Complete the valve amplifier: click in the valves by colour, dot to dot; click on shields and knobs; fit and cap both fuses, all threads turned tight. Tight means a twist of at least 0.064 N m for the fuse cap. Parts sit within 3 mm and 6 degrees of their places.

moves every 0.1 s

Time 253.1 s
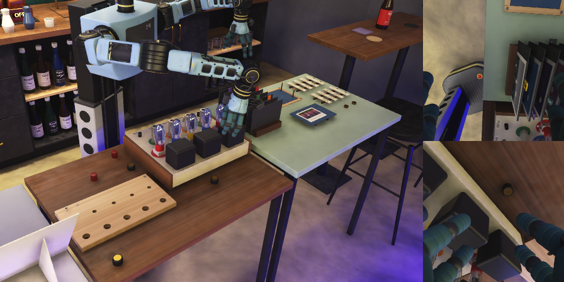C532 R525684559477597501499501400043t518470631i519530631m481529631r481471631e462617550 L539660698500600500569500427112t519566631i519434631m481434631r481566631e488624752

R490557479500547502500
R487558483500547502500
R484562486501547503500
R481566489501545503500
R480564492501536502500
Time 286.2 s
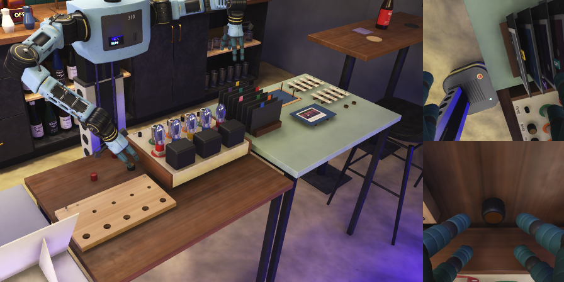C532 R435722563536588531435500576043t518470631i519530631m481529631r481470631e353633563 L532660689500600500539500408112t519566631i519434631m481434631r481566631e504624757

R511510509
R511515509
R507516507
R504515504
hold
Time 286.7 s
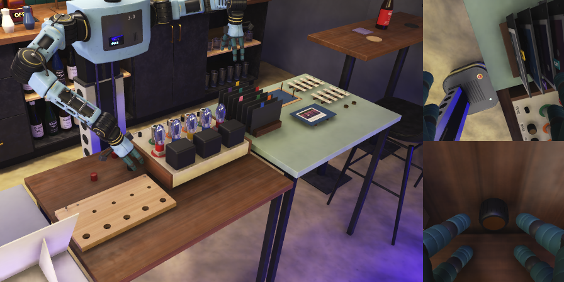C532 R439728566536588531435500576043t518470631i519530631m481529631r481470631e358636563 L533660689500600500539500408112t519566631i519434631m481434631r481566631e504624757

hold
R499501501
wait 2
R499500500
Rt500512500i500488500m500488500r500512500
R498500500500500501500
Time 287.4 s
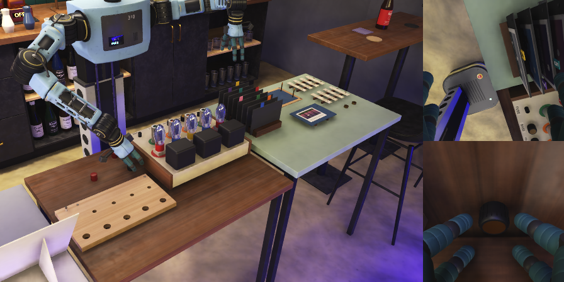C532 R439729566536588531435500576032t518476631i519525631m481525631r481475631e358636563 L532660689500600500539500408112t519566631i519434631m481434631r481566631e504624757

R498501500t500512500i500488500m500488500r500512500
R498501500t500505500i500494500m500495500r500506500
Rt500516493i500474488m500477489r500524489
Rt500531481i500453466m500458469r500542469
R497494499500501500500t500540469i500446445m500453450r500546450e497495500
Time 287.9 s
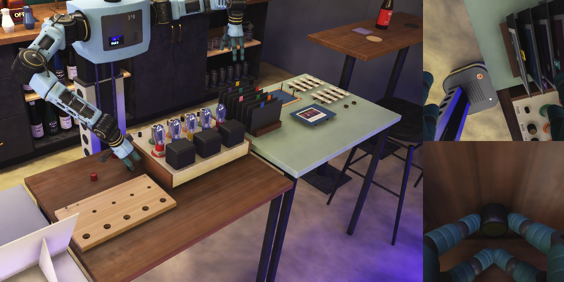C532 R439730566535589531435499576020t518483630i519520631m481505625r481495625e358636563 L532660689500600500539500408112t519566631i519434631m481434631r481566631e504624757

R494483497500502499500t500539471i500447447m500462460r500537460e492490500
R491467497499509500500t500539472i500445444m500461459r500538459
R488450499500519500500i500445443
R491440510500529500500
R498438524500537500500
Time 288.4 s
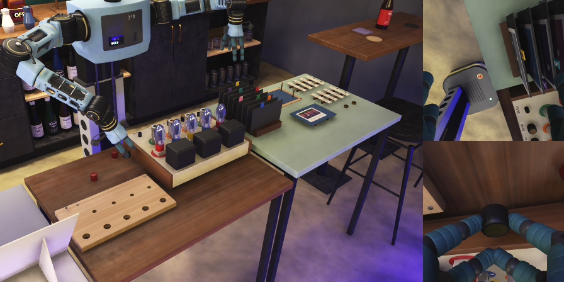C532 R436715565540589523451500587019t518484629i519520631m481505625r481496625e347629564 L532660689500600500539500408112t519566631i519434631m481434631r481566631e504624757

R509445539500541500500
R520455551500543500500
R528468558500544499500
R533480562500544499500
R535491564500544498500
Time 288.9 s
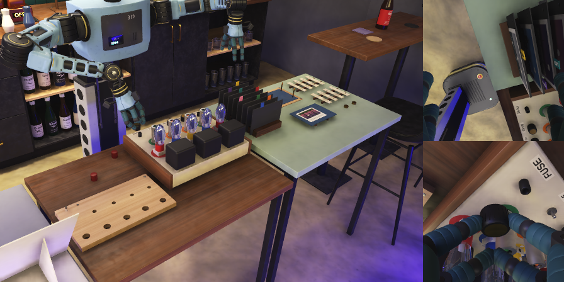C532 R443698585544590495510501600019t518484629i519520631m481505625r481496625e350624563 L532660689500600500539500408112t519566631i519434631m481434631r481566631e504624757

R536499564500543497500
R532507559500537497500
R526513549501527497500t501538474
R517514534501516498500
R507509519
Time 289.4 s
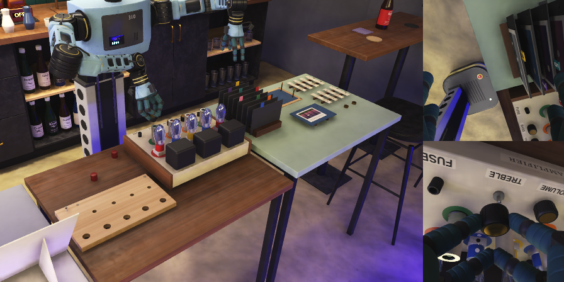C532 R455701608538589474555501584019t519484629i519520631m481505625r481496625e387631565 L533660689500600500539500408112t519566631i519434631m481434631r481566631e504624757

hold
R498501501
hold
hold
hold
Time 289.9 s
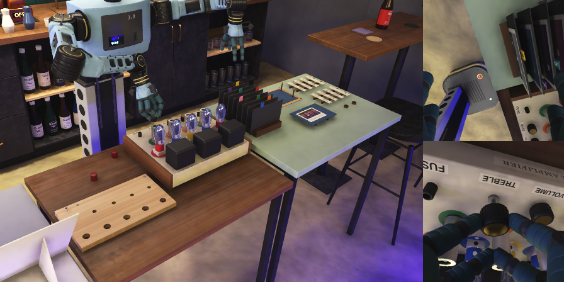C532 R455702610538589474557500582019t519484629i519520631m481505625r481496625e390632566 L533660689500600500539500408112t519566631i519434631m481434631r481566631e504624757

hold
Ri500446442
R498500499
hold
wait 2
R504504495501500498500
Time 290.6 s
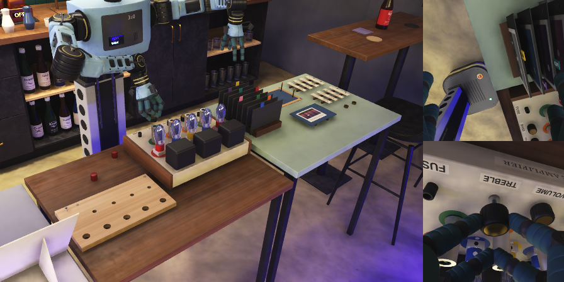C532 R455702609538589474557500582019t519484629i519520631m481505625r481496625e389632566 L533660689500600500539500408112t519566631i519434631m481434631r481566631e504624757

R509508490503500496500
R508514490
R505517493502500497500
R501516497t499538475i500446441
R499514499501500499500
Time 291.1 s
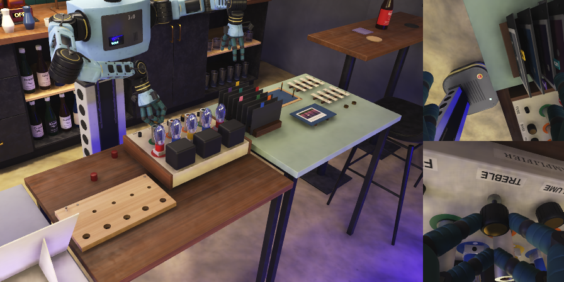C532 R458707606541588476556496582019t519484629i519520631m481505625r481496625e387635565 L533660689500600500539500408112t519566631i519434631m481434631r481566631e504624757

R499511500
R498510500
R499508499
hold
hold
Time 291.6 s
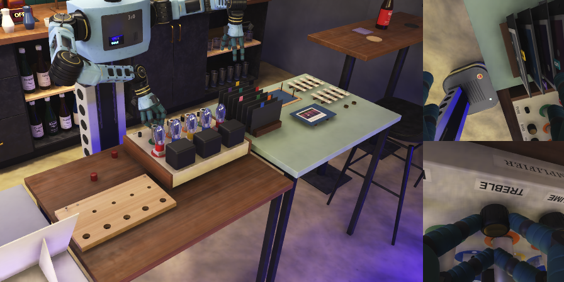C532 R458711607542588477556495582019t518484629i519520631m481505625r481496625e387637565 L533660689500600500539500408112t519566631i519434631m481434631r481566631e504624757

hold
Rt500521490i501462477m500476483r500524483
R498502500t501500500i500501500m500501500r500501500
R498503500t500498500i500502500m500502500r500498500
R498502500500500501500t500496500i500504500m500504500r500496500
R500494499503500506500t500492501i500505500m500511502r500488502
R502486499507500513500t500491502i500505500m500514504r500485504
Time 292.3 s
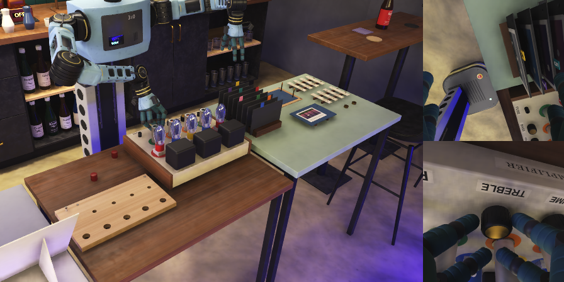C532 R458711606540589478557495582029t519479629i519525631m481510626r481491626e387637566 L533660689500600500539500408112t519566631i519434631m481434631r481566631e504624757

R505483497511499522500t500495502m500514504r500485504
R508486497514499526500t500498501i500501500m500511503r500489503
R507490498512499520500r500493502
R504494500508500511500m500504501
Ri500499500
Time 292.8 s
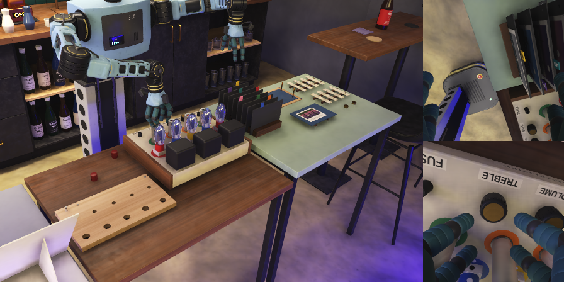C532 R460707606512599492557500582037t519474631i519528631m481525631r481475631e393632567 L533660689500600500539500408112t519566631i519434631m481434631r481566631e504624757

hold
Rm500501500r500499500
hold
R499501500t500512500i500487500m500488500r500512500
Rm500488500r500512500
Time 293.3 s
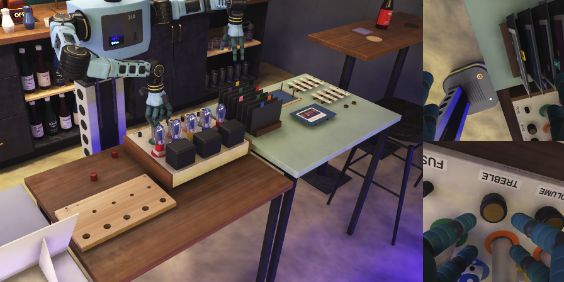C532 R460707606511599492557500582026t519479631i519522632m481522631r481478631e394632567 L533660689500600500539500408112t519566631i519434631m481434631r481566631e504624757

R498502501t500512500i500487499m500488500r500512500
Rt500505499i500491497m500493498r500508498
R498502501t500519491i500471485m500472486r500528485
R499502500t500507497i500490496m500490496r500510496
Rt500518490i500475484m500474484r500526484
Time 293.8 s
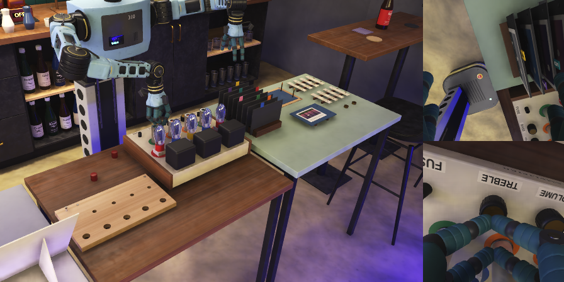C532 R460708606511599492557500582000t519493628i519505627m481506628r481494627e394633567 L533660689500600500539500408112t519566631i519434631m481434631r481566631e504624757

R499502500t500495502i500506503m500505503r500494503
Rt500496502i500504502m500503502r500496502
R498502500t500496502m500503502
R498503500t500504499i500494498m500494497r500507497
R499505500t500516491i500477485m500476485r500524485
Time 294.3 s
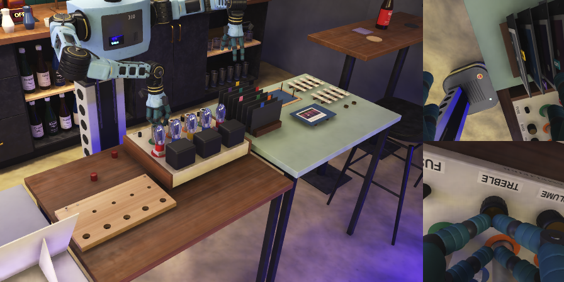C532 R460708606511599492557500582000t519492629i519505628m481506628r481494628e394633567 L533660689500600500539500408112t519566631i519434631m481434631r481566631e504624757

R499508500t500525484i500465472m500465472r500536472
R499509500t500521487i500470476m500469476r500531476
R499510499t500519489i500471478m500470477r500529478
R499511499r500529478
R499512499i500471478m500469477r500530477
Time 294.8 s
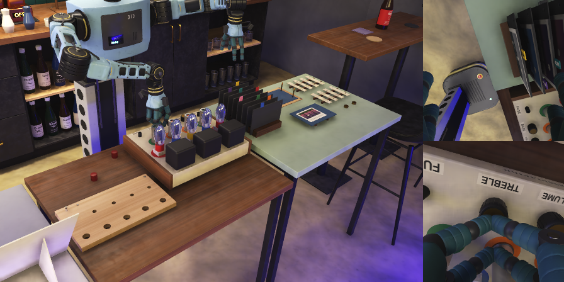C532 R460709606511599493557500582000t519494627i519503627m481505628r481496627e394634568 L532660689500600500539500408112t519566631i519434631m481434631r481566631e504624757

Rt500520489i500470478
R500511499499500499500t500520488i500470477m500468475r500531476
Rt500521488i500469476m500467474r500532475
R499511499t500521487i500469475r500532474
Rt500522487i500468474m500466473r500533473
R499509499i500468475m500467473
R499500499t500516492i500476484m500474482r500525483e499496499
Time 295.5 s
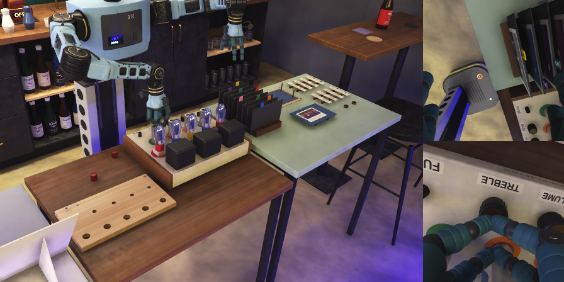C532 R460709606510599493556500583000t519494627i519503627m481505628r481496627e394634568 L532660689500600500539500408112t519566631i519434631m481434631r481566631e504624757

R499491499t500503500i500494498m500492496r500507497
R499489499t500494504i500508504m500507503r500493503
Rt500493503i500510504m500508503r500491503
hold
hold
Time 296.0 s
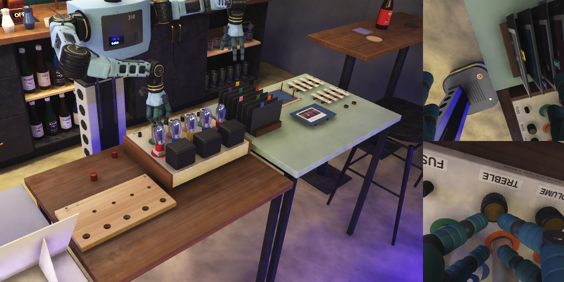C532 R460707606511599492557500582009t519487631i519512631m481512631r481488630e394632567 L533660689500600500539500408112t519566631i519434631m481434631r481566631e504624757

Rr500498501
hold
R496493501t500496500i500505500m500505500r500496500
R489481502500501500500r500496500
R478469495499503499500
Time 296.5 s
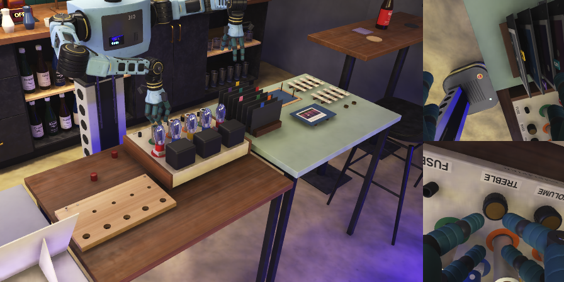C532 R459703606512599492557500582017t519483631i519517631m481516631r481483631e393630567 L533660689500600500539500408112t519566631i519434631m481434631r481566631e504624757

R465463482499505498500
R456467465498508497500
R453477449497511497500e432488491
R454490438496514497500e428493496
R457501432495515496500e431498502
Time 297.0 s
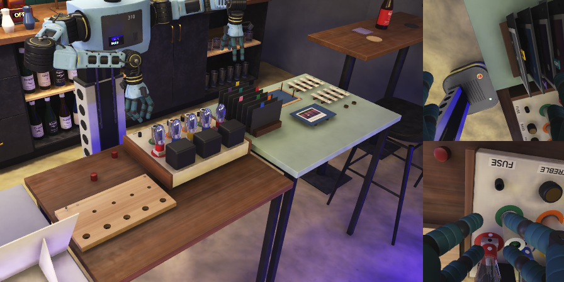C532 R442693587515598486568499573019t519483631i519518631m481518631r481482631e369625561 L532660689500600500539500408112t519566631i519434631m481434631r481566631e504624757

R459508430495516496500
R461513429494516496500
R462516429494516497500
R463518428493516497500
R464520428493516497500
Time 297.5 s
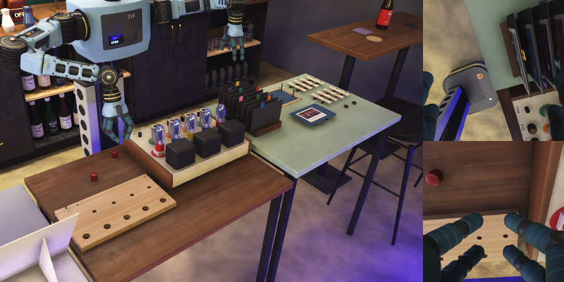C532 R428698556517595476583499556019t519483631i519518631m481518631r481482631e346627565 L532660689500600500539500408112t519566631i519434631m481434631r481566631e503624757

R465522428493516497500
R466523428493516497500
R467524428493516497500
R467525428492516498500
R467525429492516498500e506504497
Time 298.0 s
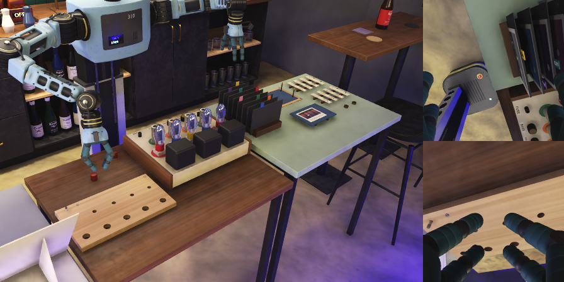C532 R416708525514592464594499535019t519483631i519518631m481518631r481482631e340630567 L532660689500600500539500408112t519566631i519434631m481434631r481566631e503624757

R468525429492515499500
R468524429493514499500
R471522435494511499500
R474518445496508499500
R480512460497505500500
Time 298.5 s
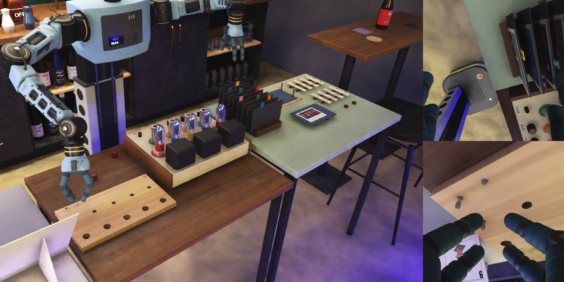C532 R405718498509589456598500519019t519483631i519518631m481518631r481482631e347633565 L532660688500600500539500408112t519566631i519434631m481434631r481566631e504624757

hold
R495501491498501500500
R498500498
hold
hold
hold
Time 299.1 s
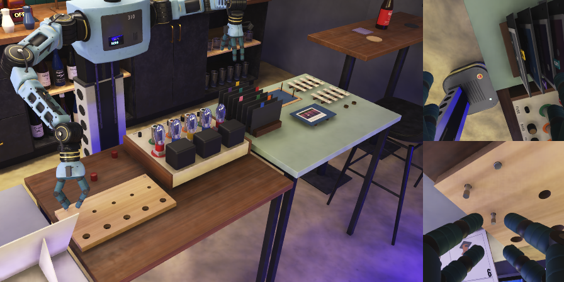C532 R404719493508588454598500518019t519483631i519518631m481518631r481482631e349634564 L532660689500600500539500408112t519566631i519434631m481434631r481566631e504624757

hold
hold
R500500502
hold
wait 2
R501500494
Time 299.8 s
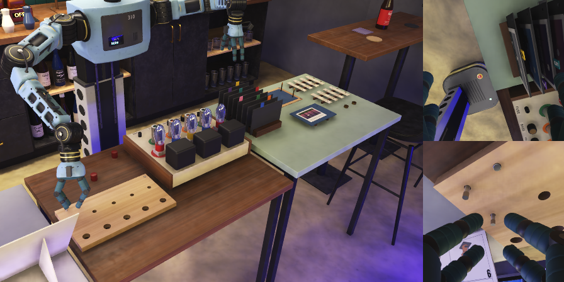C532 R404719494508588454598500518019t519483631i519518631m481518631r481482631e349634564 L532660689500600500539500408112t519566631i519434631m481434631r481566631e504624757

R502502486
R503507479
R502512477
R501515483
R501515490
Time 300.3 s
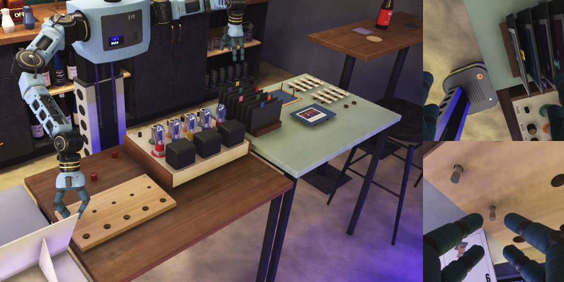C532 R405724486508589454598500518019t519483631i519518631m481518631r481482631e357638563 L533660688500600500539500408112t519566631i519434631m481434631r481566631e504624757

R500511496
hold
hold
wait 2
Rt500504500i500495500m500496500r500505500
hold
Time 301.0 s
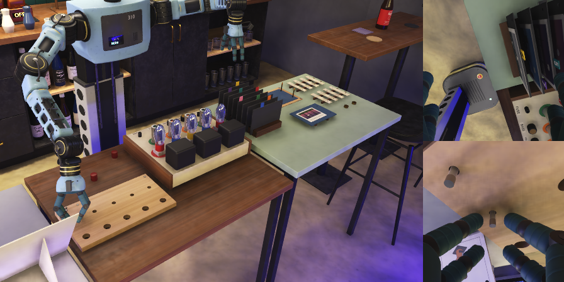C532 R405726485508588454598500518018t519483631i519517631m481517631r481483631e359640563 L532660689500600500539500408112t519566631i519434631m481434631r481566631e504624757

Rt500504500i500495500m500496500r500505500
Rt500504500i500495500m500496500r500505500
Rt500504500i500495500m500496500r500505500
Rt500504500i500495500m500496500r500505500
Rt500504500i500495500m500496500r500505500
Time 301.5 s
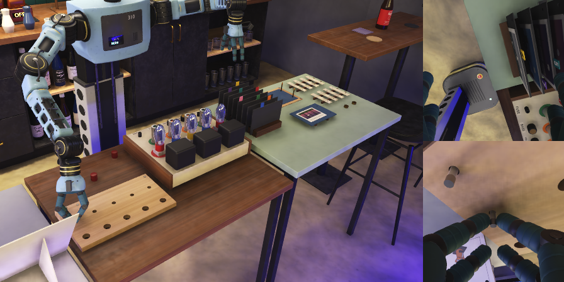C532 R405726485508588454598500518004t519490631i519510631m481511631r481491631e359640563 L532660689500600500539500408112t519566631i519434631m481434631r481566631e504624757

Rt500499500i500499500m500496500r500505500
Rm500496500
Ri500500499m500496500
Rt500504499i500494498m500497499r500504498
Rt500505499i500493498m500496498r500505498
